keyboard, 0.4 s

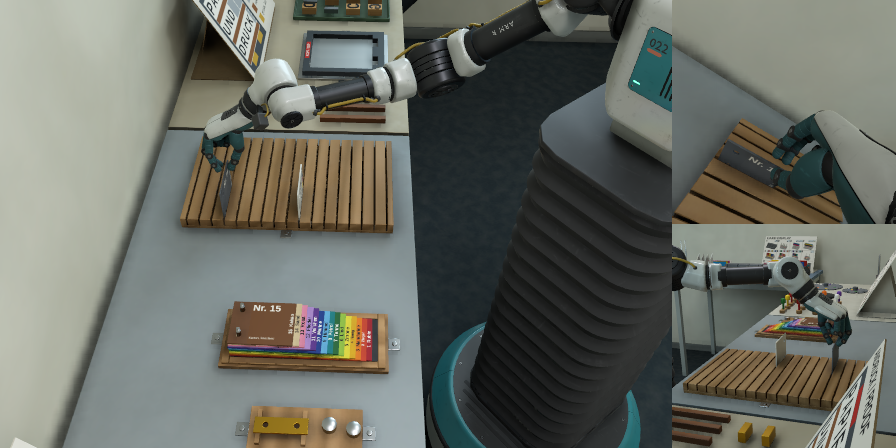R -234 942 1032, -7 99 -11, -100 -7 4, 10, tips 15 35 125, 23 59 126, 6 60 126, -10 40 66, -21 39 60. Base. Camera 1853, 0 74 68, 100 0 0

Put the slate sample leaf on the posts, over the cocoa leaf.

> a1 f13 x1
